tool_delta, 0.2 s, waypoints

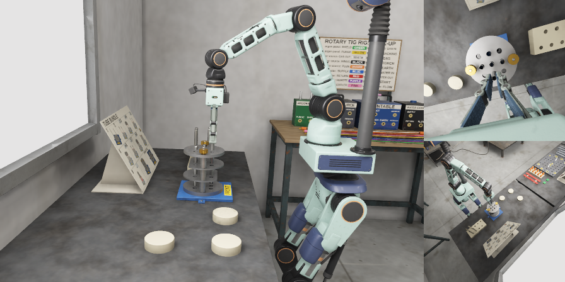R 15 295 1307, 0 100 1, 1 -1 100, 13. Base. Camera 1360, 1 23 97, 100 -4 0

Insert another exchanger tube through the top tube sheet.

R500501518500500500487 B500500500
